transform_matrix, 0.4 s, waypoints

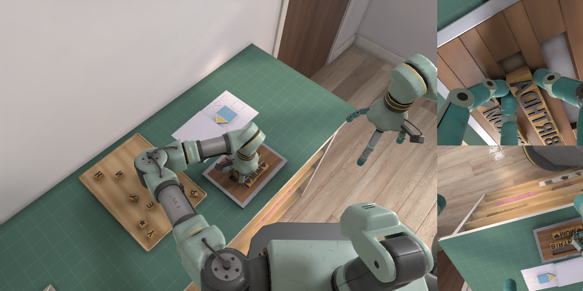R 423 -181 306, 0 0 -100, 0 100 0, 142, tips 0 -82 147, 71 41 147, -71 41 147. L 453 151 31, 2 1 -100, 62 78 2, 21, tips 0 37 147, 9 -5 146, -7 -5 146. Base. Camera -81 235 1046, 54 0 -84, 1 -100 1
right matrix: -1.000 0.002 -0.003 0.423 0.002 1.000 0.001 -0.181 0.003 0.001 -1.000 0.306; gripper: 0.142; thumb: 0.000 -0.082 0.147; index: 0.071 0.041 0.147; middle: -0.071 0.041 0.147
left matrix: -0.781 0.624 0.021 0.453 0.625 0.781 0.012 0.151 -0.009 0.022 -1.000 0.031; gripper: 0.021; thumb: 0.000 0.037 0.147; index: 0.009 -0.005 0.146; middle: -0.007 -0.005 0.146
base: 0.000 0.000 0.000

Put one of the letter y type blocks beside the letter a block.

right matrix: -1.000 0.002 -0.002 0.423 0.002 1.000 0.001 -0.181 0.002 0.001 -1.000 0.307
left gripper: 0.026; thumb: 0.000 0.040 0.147; index: 0.011 -0.006 0.147; middle: -0.011 -0.006 0.146
